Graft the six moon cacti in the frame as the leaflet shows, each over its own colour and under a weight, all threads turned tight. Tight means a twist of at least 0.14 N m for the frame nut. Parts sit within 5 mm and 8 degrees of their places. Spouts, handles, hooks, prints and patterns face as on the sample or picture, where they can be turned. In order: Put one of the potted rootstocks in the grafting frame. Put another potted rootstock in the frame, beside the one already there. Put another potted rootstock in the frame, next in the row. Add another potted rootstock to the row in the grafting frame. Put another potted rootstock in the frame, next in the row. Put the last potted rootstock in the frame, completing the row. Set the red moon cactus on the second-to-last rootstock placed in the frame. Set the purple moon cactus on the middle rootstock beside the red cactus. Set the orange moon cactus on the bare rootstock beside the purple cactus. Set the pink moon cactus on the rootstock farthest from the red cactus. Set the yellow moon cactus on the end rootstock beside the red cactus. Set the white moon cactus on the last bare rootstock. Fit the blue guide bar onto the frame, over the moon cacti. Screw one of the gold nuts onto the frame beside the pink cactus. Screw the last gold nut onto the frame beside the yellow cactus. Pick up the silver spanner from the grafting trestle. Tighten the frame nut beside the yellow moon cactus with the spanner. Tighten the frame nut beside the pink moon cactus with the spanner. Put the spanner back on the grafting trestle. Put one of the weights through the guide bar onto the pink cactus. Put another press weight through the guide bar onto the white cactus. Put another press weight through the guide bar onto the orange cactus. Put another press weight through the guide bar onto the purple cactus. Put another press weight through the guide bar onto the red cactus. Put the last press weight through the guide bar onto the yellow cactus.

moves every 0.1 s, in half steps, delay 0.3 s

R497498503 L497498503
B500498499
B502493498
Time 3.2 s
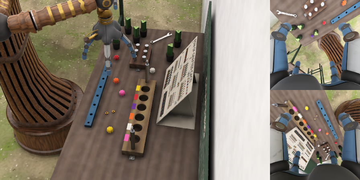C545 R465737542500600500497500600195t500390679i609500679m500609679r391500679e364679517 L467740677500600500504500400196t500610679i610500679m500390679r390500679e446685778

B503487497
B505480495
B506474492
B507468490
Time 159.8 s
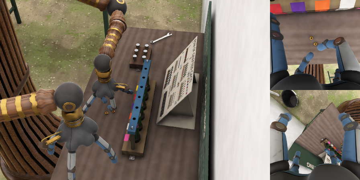C545 R449737411500600500517500598195t500390679i609500679m500609679r391500679e345679407 L457816539500600501553501415025t500524663i642500661m500479662r354500658e470736642

L493526502t500496498i501500499m500506496r505500504
L496518502t500499501i503500497m500499501r499500499
L497510503i505500496r498500499
Li505500496
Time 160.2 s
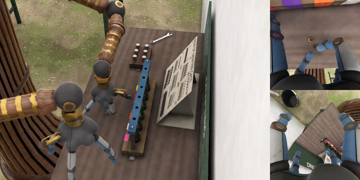C545 R449737411500600500517500598195t500390679i609500679m500609679r391500679e345679407 L456824539500600501552501415021t500522662i641500662m500481662r356500658e467740641

hold
L499498501i503500497m500499500
hold
L499500501
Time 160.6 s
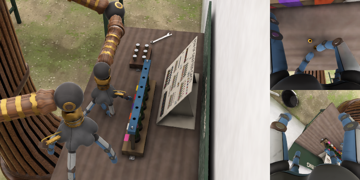C545 R449737411500600500517500598195t500390679i609500679m500609679r391500679e345679407 L456826539500600501552501415022t500521663i644500659m500480663r354500657e467742641

L499512501
L499524501
L499524501
L499518504
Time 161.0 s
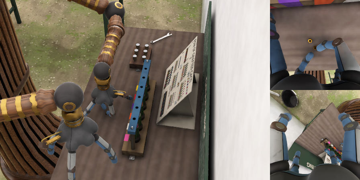C545 R449737411500600500517500598195t500390679i609500679m500609679r391500679e345679407 L456828539500600501552501415022t500521663i646500658m500479663r354500658e466742641

L499510504
hold
L499502501
hold
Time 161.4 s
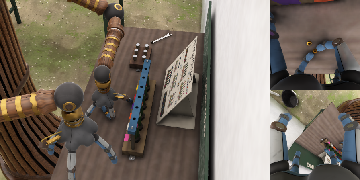C545 R449737411500600500517500598195t500390679i609500679m500609679r391500679e345679407 L456832539500600501552501415022t500520662i646500658m500479663r354500658e466744641

Lt500498500m500502500
Lt500496500m500505500
hold
Lt500496501m500504501
Lt500496501m500504501
Lt500499500i499500501m500502499r501500501
Lt500499498i493500506m500504497r505500504
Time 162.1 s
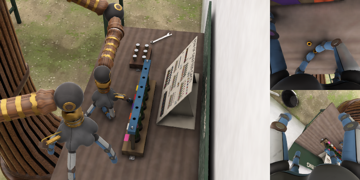C545 R449737411500600500517500598195t500390679i609500679m500609679r391500679e346679407 L456832539500600501552501415013t500516662i646500658m500484662r354500658e466744641

Lr507500506
Lt500498499i492500506m500504498r508500506
Li492500506r508500506
Li492500506r508500506
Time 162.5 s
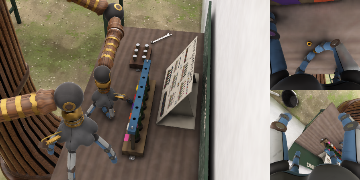C545 R449737411500600500517500598195t500390679i609500679m500609679r391500679e345679407 L456832539500600501552501415009t500514661i642500661m500486661r357500660e466744641

Li492500506r508500506
hold
L499498501t500498499i492500506r508500506
L500484500500498500500
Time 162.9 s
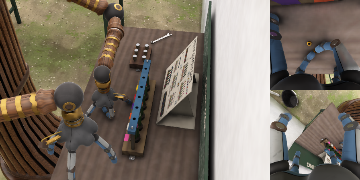C545 R449737411500600500517500598195t500390679i609500679m500609679r391500679e345679407 L456832539500600501552501415008t500514662i638500664m500487662r362500664e466744641

L501462496500494500500t500498499i492500505r508500505
L511438480500484500500r506500504
L520424464500474500500i497500502r504500503
L526426453503466500500i495500502r505500503
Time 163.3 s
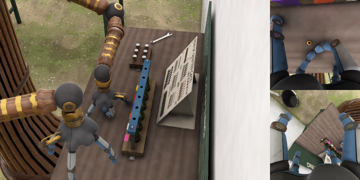C545 R449737411500600500517500598195t500390679i609500679m500609679r391500679e346679407 L456829538500600501553501415007t500514662i631500669m500487661r368500669e466743641

L527432448503464500500r502500501e507482440
L527434446501462499500r499500499
L528436447501462499500i497500501r500500499
L527434448503462497500r502500501
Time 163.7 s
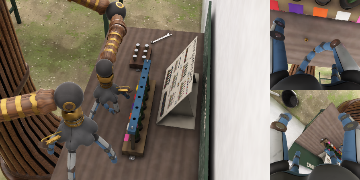C545 R449737411500600500517500598195t500390679i609500679m500609679r391500679e345679407 L461814530499600502570501429007t500514662i625500673m500487662r375500673e469738634

L527436448501462496500
L527440448500464497500r504500502
L528444447501464499500r503500501
L528448447501462499500
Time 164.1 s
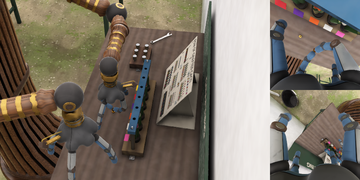C545 R449737411500600500517500598195t500390679i609500679m500609679r391500679e345679407 L467800518500600503588502452007t500514662i621500674m500487662r375500673e470732621

L528454447501462496500r501500500
L528462450501462496500
L527468448501462496500
L527470448501464496500
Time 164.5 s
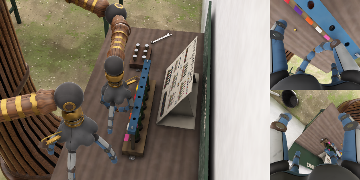C545 R449737411500600500517500598195t500390679i609500679m500609679r391500679e345679407 L474788505500600505598501479007t500514662i621500674m500487662r379500674e470725608

L527472448500464494500t500497498
L527472448500462494500
L527474448501462496500m500503499
L527474448500464494500
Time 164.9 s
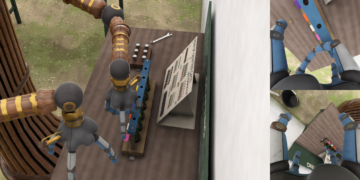C545 R449737411500600500517500598195t500390679i609500679m500609679r391500679e345679407 L482780492500600507599499512007t500514662i621500674m500487662r380500674e466717591

L526474453500466494500
L520478464498472496500t500498499m500504497
L514486477498478496500
L505492491500468494500
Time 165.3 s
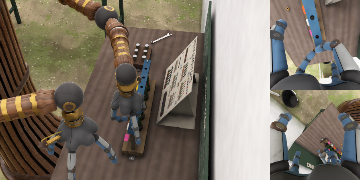C545 R449737411500600500517500598195t500390679i609500679m500609679r391500679e345679407 L487776482500600508593497536007t500513661i621500674m500487663r380500674e461711579

L500496500498450493500
L499498504497434492500
L499500504498426493500
L497500503498432493500e487510485
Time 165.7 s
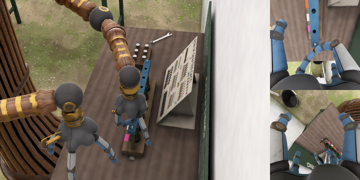C545 R449737411500600500517500598195t500390679i609500679m500609679r391500679e345679407 L490773477501600509581494558007t500513662i621500674m500487662r379500674e456706570

L494500503498444496500
L497506506500468497500
L500512506
L499510504
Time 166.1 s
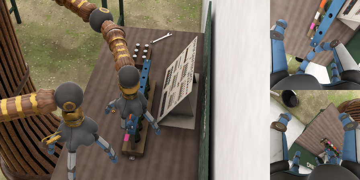C545 R449737411500600500517500598195t500390679i609500679m500609679r391500679e345679407 L490774477502600508541492591007t500513662i621500674m500487662r379500674e456708571

hold
hold
hold
hold
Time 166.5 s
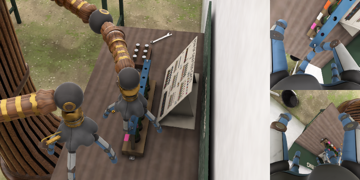C545 R449737411500600500517500598195t500390679i609500679m500609679r391500679e345679407 L490776477502600509533491594007t500513662i621500674m500487662r379500674e456710571

hold
L496496504500498500500
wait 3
L497514506
L499530507
L499530507
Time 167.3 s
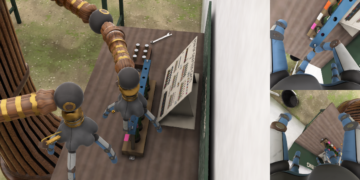C545 R449737411500600500517500598195t500390679i609500679m500609679r391500679e345679407 L490776477502600509532491594007t500513662i621500674m500487662r379500674e456710571

L499520504
L499514504
L497510506
L497504506
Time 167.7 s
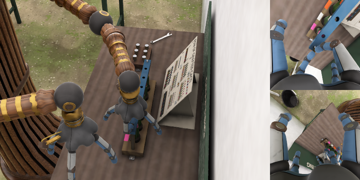C545 R449737411500600500517500598195t500390679i609500679m500609679r391500679e345679407 L490781477501600509532491594007t500513662i621500674m500487662r379500674e455712571

hold
hold
L497502503499516501500
L497504503500534503500
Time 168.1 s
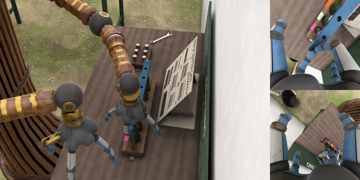C545 R449737411500600500517500598195t500390679i609500679m500609679r391500679e345679407 L490783478502600509532491594007t500513662i621500674m500487662r379500674e455713571

L496502504502550504500
L499498504500564506500
L497498503499580507500e503474494
L497498503500592508500e504450493
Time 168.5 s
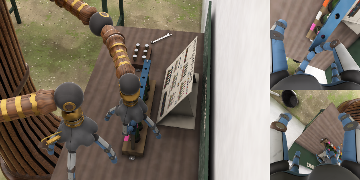C545 R449737411500600500517500598195t500390679i609500679m500609679r391500679e345679407 L490784478501600509544492589007t500513662i621500674m500487662r379500674e455713571

L499498504502594507500
L499498504502592507500
L499498504500590508500
L497498503500590508500m501504498
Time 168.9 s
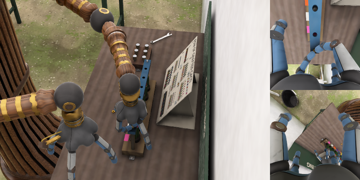C545 R449737411500600500517500598195t500390679i609500679m500609679r391500679e345679407 L490784478501600508587495550007t500513662i621500674m499487662r379500674e457707572

L497498503502592507500
L497498503502592507500
L497498503502590507500
L497498503500590508500
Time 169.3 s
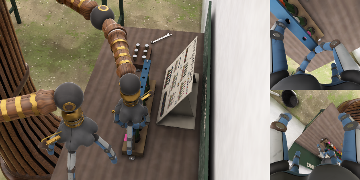C545 R449737411500600500517500598195t500390679i609500679m500609679r391500679e345679407 L490784478501600508598501482007t500513662i621500674m500487662r379500674e458705572

L497498506500592508500
L497498506502592507500
L499498504502590507500
L497498503500590508500
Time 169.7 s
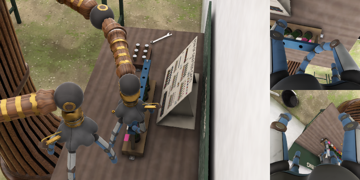C545 R449737411500600500517500598195t500390679i609500679m500609679r391500679e345679407 L490784478501600509563506423007t500513662i621500674m500487663r379500674e457704571

L497498503500590508500
L499498504502590507500
L499500504502590507500
L497500503502592507500
